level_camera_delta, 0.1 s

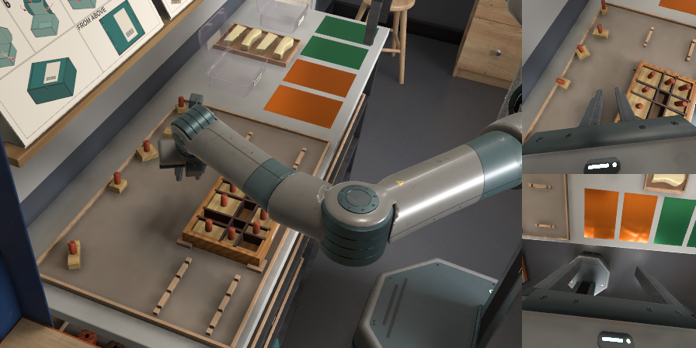R 358 692 1377, 0 100 0, 41 0 91, 128. L -90 847 939, -10 86 50, 98 0 20, 29. Base. Camera 953, 5 66 75, 100 -8 0

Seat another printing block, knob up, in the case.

R500500500500500500500 L440501513508482503500 B500500500
